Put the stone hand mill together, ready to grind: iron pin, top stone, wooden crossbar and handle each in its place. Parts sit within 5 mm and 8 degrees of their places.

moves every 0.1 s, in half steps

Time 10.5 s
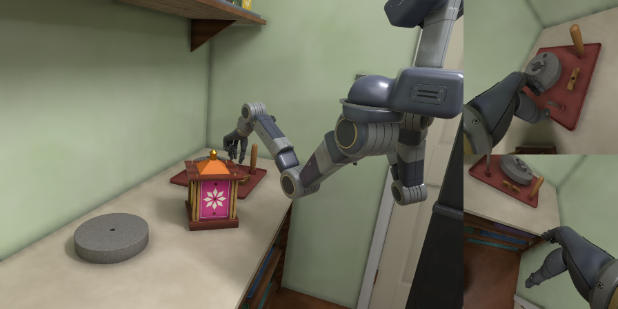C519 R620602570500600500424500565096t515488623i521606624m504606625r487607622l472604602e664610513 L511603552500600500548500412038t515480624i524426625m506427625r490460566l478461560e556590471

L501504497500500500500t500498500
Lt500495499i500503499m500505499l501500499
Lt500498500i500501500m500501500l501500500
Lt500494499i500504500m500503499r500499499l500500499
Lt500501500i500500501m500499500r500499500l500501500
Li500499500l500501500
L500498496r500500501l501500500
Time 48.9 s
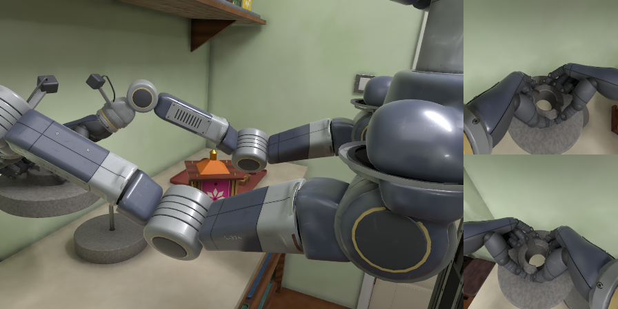C519 R410566409472578443409499542054t508500624i512593625m507545563r490543556l478542550e518562452 L408566405526578558591501458053t510499624i512407625m506455563r490457556l478458551e486566363

hold
hold
hold
hold
hold
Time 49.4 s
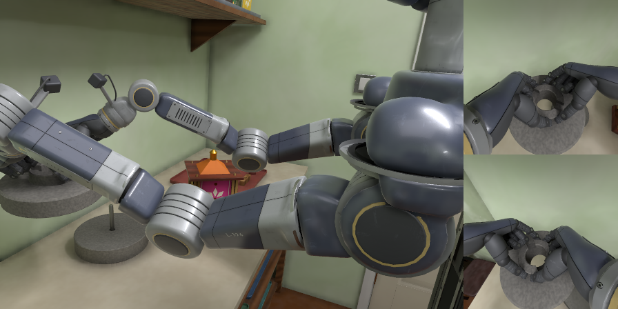C519 R410566411472577443410499543054t508500624i512593625m507545563r490543556l478542550e517562451 L408566406526578557591501458053t510499624i512406625m506455563r490457556l478458551e486566362

hold
hold
Lt509465497i504534497
hold
hold
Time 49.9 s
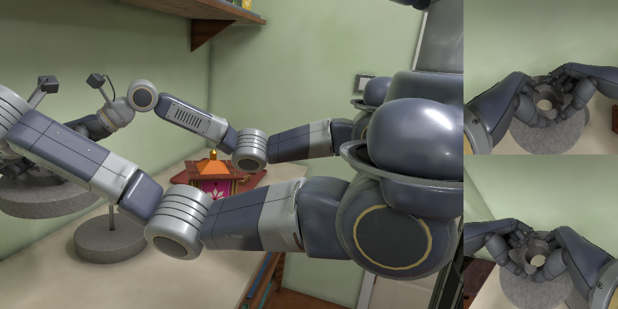C519 R410566410472577443409499542054t508500624i512593625m507545563r490543556l478542550e517562450 L408566406526578557591502458053t510499624i511407625m506455563r490457556l478458551e486566362

R514464509 L514468509501500502500
R521444520499496503500 L520448524501498502500
R528438543499494503500 L528440549503496501500t506465497i506535498
R532446565500492504500 L533446573503496501500
R532470580499492503500 L536470587501494502500
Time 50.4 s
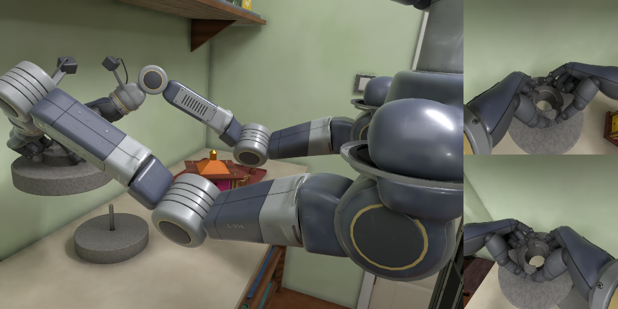C519 R414557422473577442408498539053t509501625i512593625m507545563r490543556l478542550e519560456 L412558417523578558592501461053t509500624i512407625m506455563r490457556l478458551e488563367

R532494586500490500500t507533498 L537494593501492502500
R531516583501488502500 L535514589503492501500
R528528575499488503500e525516531 L532524582503492501500
R527538567500488500500e527518524 L531534572503490501500
R524546561501488502500e521520515 L530542565503490503500
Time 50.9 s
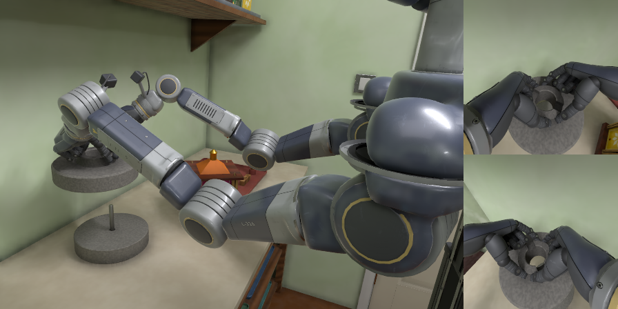C519 R421568445479577440405498531053t508501624i512593625m507545563r490543556l478542550e526565465 L419568440518578560596501470053t509499624i512407625m506455563r490457556l478458551e498568375

R522556551501488502500e518522508 L527552558501492504500
R519562542500490500500e514518503 L524558549501494502500
R514562529500492500500e510516498 L518556536503494501500
R510554515501494502500e505514496 L513548523503496503500
R508536503e502510495 L510530509
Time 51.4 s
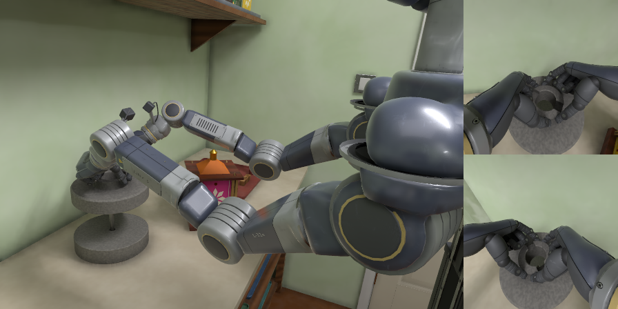C519 R423586455482577439403498525053t507501624i512593625m507545563r490543556l478542550e532573466 L422587450514578561597501476053t509499624i512406625m506455563r490457556l478458551e505577376

R507518495e498502494 L509512501
R507500491e493496494 L508494499
Re492490497
hold
R505484491498498501500
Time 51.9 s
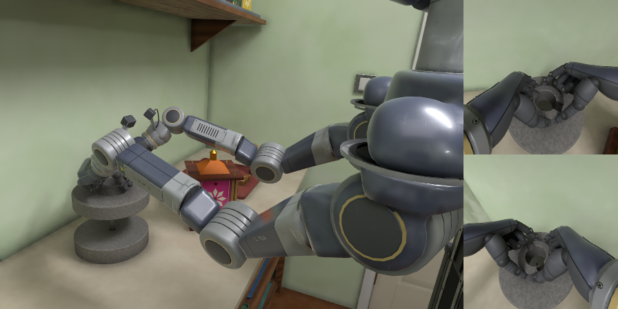C519 R424590456482577439403498525053t508500624i512593625m507545563r490543556l478542550e533575466 L423591451514578561597501476053t509499624i512406625m506455563r490457556l478458551e506579376

hold
hold
R502502488 L503498497
R502522488 L502516495
R502536488 L502532495
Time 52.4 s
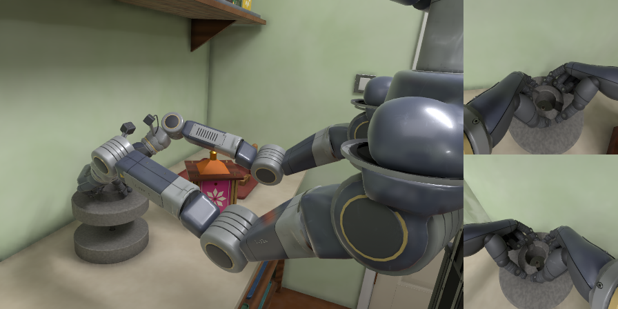C519 R423594456483577439403498525053t508500624i512593625m507545563r490543556l478542550e533576465 L422595450514578561597501476053t509499624i512406625m506455563r490457556l478458551e507580375

R501538491 L503534497
R503538492 L504534499
R505536491 L506532498
R505526491 L506520498
R505516491 L506512498
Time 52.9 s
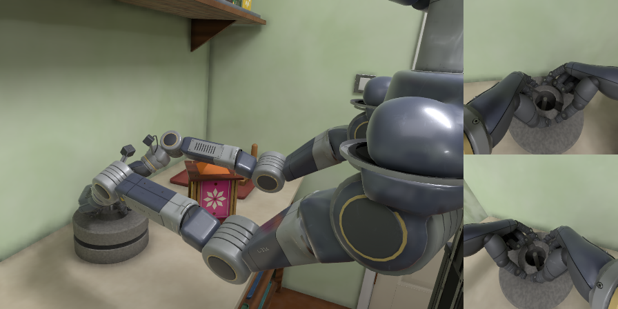C519 R423609456483577439403498525054t508500624i512592625m507545563r490543556l478542550e534580462 L422610450514578561597501476053t509499624i512406625m506455563r490457556l478458551e508584372

R505508491 L504504499
R505504491500498500500 L503500497501500502500
R505504496501498497500 L502500495498500501500
R505514496503498497500t506525500i503475500 L503510497496502501500t505474500i504527500
R505512496t500508501i500492501 L503508497t500491501i500509501
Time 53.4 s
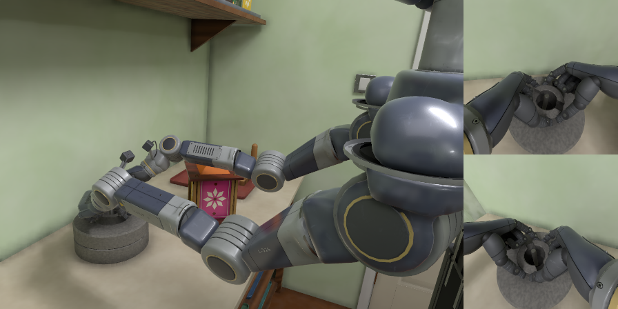C519 R423613456484578440403499525054t511500625i514593626m507545563r490543556l478542550e532580461 L421613450514578561597501476053t512499624i513406625m506455563r490457556l478458551e507584372

Rt497499500i498501500 Lt498501500i499499500
R505510496501500497500t497498500i499502500 L504508499t498502500i499498500
Rt498497500i499503500 Lt499503500i500497500
Rt499497500i500503500 Lt499503500i500496500
Rt503494499i501506499m500499505r500498503l500498504 Lt502508499i501493499m500501505r500502503l500502504
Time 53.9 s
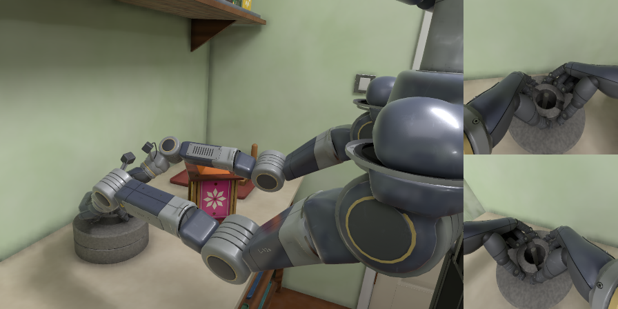C519 R423614456484578440403499524061t508496624i512598625m507545563r490543556l478542551e532579461 L422614450514579560597501476061t510504624i512401625m506455563r490457556l478458551e507583372

Rt505495499i502505499m500499506r500498506l500499503 Lt504506499i502495499m500501506r500503504l500501503
Rt506496500m500500506r500499504l501498506 Lt504505500i502498500m500499507r500501505l501502506
Ri502502500m500500506r500500503l501499502 Lt503502500i502500500m500500506r500501503l501500503
Rm500499505r500500502l501498503 Lm500500505l500500503
Rt502500500m500499504l501499503 Lm500501504r500500502l500500502
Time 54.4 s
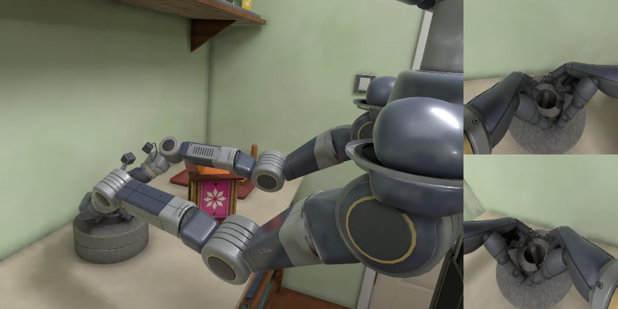C519 R423614456485578440403500524067t514491624i515603624m507544573r490541562l479539556e532579461 L422614450514579560597501476067t514510624i515399625m506456573r490460562l478460557e507584372

Rr500500502 Lr500500502
Rr500500502l500500502 Lr500500502
R504496499r500500502 L503496497i500497499r500500502l501500501
R505484507r500500502l500500501 L501484487r500500502
R507470517 L497470477i500497499r500500502
R509462522r500499501 L495462472l500501501
